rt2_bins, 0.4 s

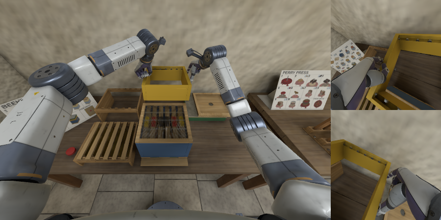R 754 -144 335, 9 27 -96, 100 -1 10, 69, tips 14 -13 123, 16 99 125, 6 43 74, -10 40 66, -22 39 60. L 699 90 347, -3 -25 -97, -64 -74 21, 0, tips 33 -78 94, 26 -113 120, 5 -40 64, -10 -38 59, -22 -37 55. Base. Head 0 46. Camera 133 0 684, 70 0 -72, 0 -100 0

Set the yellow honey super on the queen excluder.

0 56 130 126 127 129 127 116 126 128 128 127 129 128 128 128 128 128 128 128 128 128 128 58 136 127 128 128 128 255 128 128 128 128 128 128 128 128 128 128 128 128 128 128 128 128 128 128 128 128
